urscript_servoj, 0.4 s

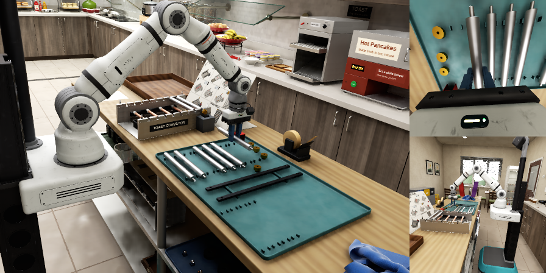R joints 2 44 91 0 45 87, 654 -18 77, 1 0 -100, -100 -2 -1, 22. Torso joints 582. Base. Camera -152 -1054 635, 50 77 -39, 85 -52 6
servoj([0.0294, 0.7634, 1.5926, 0.0000, 0.7783, 1.5180])
rq_move(204)
set_torso([0.582])
set_base([0.000, 0.000, 0.0000])

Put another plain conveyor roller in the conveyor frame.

servoj([-0.1206, 0.6413, 1.6375, -0.0006, 0.8615, 1.6235])
rq_move(255)
set_base([0.000, 0.000, 0.0002])
